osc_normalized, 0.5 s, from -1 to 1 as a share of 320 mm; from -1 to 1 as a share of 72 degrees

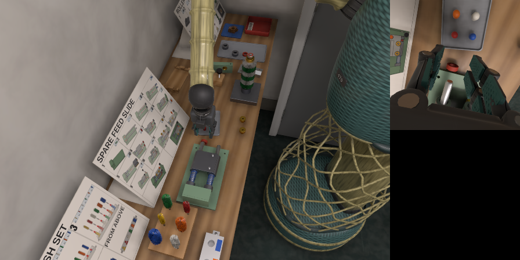R 630 -52 73, -4 -11 -99, -93 37 -1, 46. Base. Camera 694 617 1021, -2 -58 -82, -99 11 -5

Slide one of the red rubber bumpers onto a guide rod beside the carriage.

[-0.004, -0.001, -0.111, 0.002, 0.007, 0.007, 0.18, 0.000, 0.000, 0.000]
